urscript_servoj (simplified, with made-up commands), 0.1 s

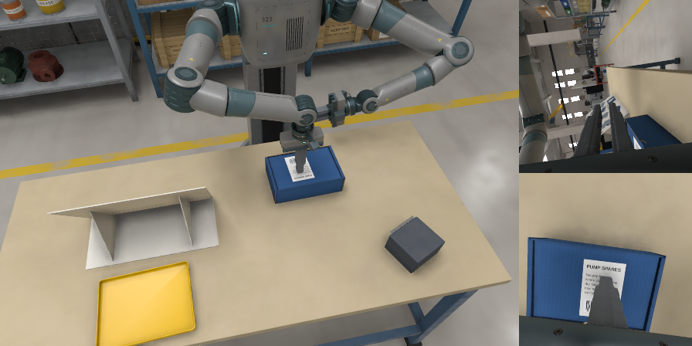R joints 97 20 -108 108 -89 73 -93, 538 -36 96, 1 0 -100, -1 -100 0, 0. L joints 66 56 -111 134 35 11 -76, 350 11 141, 0 -99 -12, 0 12 -99, 14. Torso joints 699. Base. Camera 1302 -292 1068, -62 9 -78, 20 98 -4
right: servoj([1.6910, 0.3511, -1.8856, 1.8850, -1.5562, 1.2720, -1.6207])
right: rq_move(255)
left: servoj([1.1458, 0.9836, -1.9321, 2.3456, 0.6191, 0.1893, -1.3312])
left: rq_move(227)
set_torso([0.699])
set_base([0.000, 0.000, 0.0000])

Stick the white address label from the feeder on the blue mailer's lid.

right: servoj([1.6763, 0.3509, -1.8932, 1.8895, -1.5715, 1.2644, -1.6125])
left: servoj([1.1501, 0.9813, -1.9369, 2.3416, 0.6176, 0.1951, -1.3284])
